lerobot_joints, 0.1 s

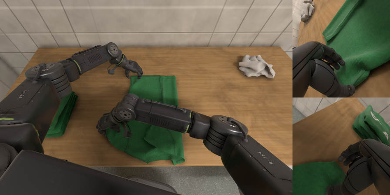R joints 52 -4 -88 86 63 -56 -20, 305 221 835, 0 0 -100, -26 96 0, 51, tips 13 7 105, 18 71 105, 3 71 105, -10 72 102, -23 73 92. L joints 65 34 -79 49 112 -53 -80, 630 218 832, 13 4 -99, -24 97 0, 41, tips 13 -13 104, 18 -66 105, 3 -67 105, -11 -68 102, -23 -69 92. Torso joints 750. Base. Head 14 55. Camera 124 20 1409, 55 14 -82, 24 -97 0
{"right_j1.pos": 51.8, "right_j2.pos": -3.8, "right_j3.pos": -88.0, "right_j4.pos": 86.2, "right_j5.pos": 63.1, "right_j6.pos": -56.4, "right_j7.pos": -19.9, "right_grip.pos": 64, "right_thumb_x.pos": 12.6, "right_thumb_y.pos": 7.3, "right_thumb_z.pos": 104.7, "right_index_x.pos": 18.1, "right_index_y.pos": 70.8, "right_index_z.pos": 105.3, "right_middle_x.pos": 2.9, "right_middle_y.pos": 71.5, "right_middle_z.pos": 105.4, "right_ring_x.pos": -10.4, "right_ring_y.pos": 72.0, "right_ring_z.pos": 102.1, "right_little_x.pos": -23.0, "right_little_y.pos": 73.3, "right_little_z.pos": 92.1, "left_j1.pos": 64.7, "left_j2.pos": 33.5, "left_j3.pos": -79.5, "left_j4.pos": 49.3, "left_j5.pos": 112.0, "left_j6.pos": -52.9, "left_j7.pos": -79.7, "left_grip.pos": 50, "left_thumb_x.pos": 12.7, "left_thumb_y.pos": -13.2, "left_thumb_z.pos": 104.5, "left_index_x.pos": 17.7, "left_index_y.pos": -66.0, "left_index_z.pos": 105.1, "left_middle_x.pos": 3.3, "left_middle_y.pos": -66.9, "left_middle_z.pos": 105.3, "left_ring_x.pos": -10.8, "left_ring_y.pos": -67.6, "left_ring_z.pos": 102.2, "left_little_x.pos": -23.0, "left_little_y.pos": -69.2, "left_little_z.pos": 92.1, "t1.pos": 750.4, "forward.pos": 0.0, "left.pos": 0.0, "turn_left.pos": 0.0, "pan.pos": 14.1, "tilt.pos": 55.0}

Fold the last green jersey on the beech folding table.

{"right_j1.pos": 51.2, "right_j2.pos": -4.6, "right_j3.pos": -89.3, "right_j4.pos": 84.4, "right_j5.pos": 62.9, "right_j6.pos": -54.7, "right_j7.pos": -20.4, "right_grip.pos": 63, "right_thumb_x.pos": 12.8, "right_thumb_y.pos": 7.8, "right_thumb_z.pos": 104.7, "right_index_x.pos": 18.1, "right_index_y.pos": 71.0, "right_index_z.pos": 105.3, "right_middle_x.pos": 2.9, "right_middle_y.pos": 71.6, "right_middle_z.pos": 105.4, "right_ring_x.pos": -10.3, "right_ring_y.pos": 71.4, "right_ring_z.pos": 102.1, "right_little_x.pos": -22.9, "right_little_y.pos": 73.2, "right_little_z.pos": 92.1, "left_j1.pos": 64.0, "left_j2.pos": 32.1, "left_j3.pos": -79.1, "left_j4.pos": 46.5, "left_j5.pos": 112.5, "left_j6.pos": -52.8, "left_j7.pos": -81.7, "left_grip.pos": 50, "left_thumb_x.pos": 12.6, "left_thumb_y.pos": -12.2, "left_thumb_z.pos": 104.5, "left_index_x.pos": 17.8, "left_index_y.pos": -64.7, "left_index_z.pos": 105.1, "left_middle_x.pos": 3.3, "left_middle_y.pos": -66.7, "left_middle_z.pos": 105.3, "left_ring_x.pos": -10.8, "left_ring_y.pos": -67.2, "left_ring_z.pos": 102.2, "left_little_x.pos": -23.1, "left_little_y.pos": -69.3, "left_little_z.pos": 92.0, "t1.pos": 750.8, "forward.pos": 0.0, "left.pos": 0.1, "turn_left.pos": 0.0, "pan.pos": 14.2, "tilt.pos": 55.0}
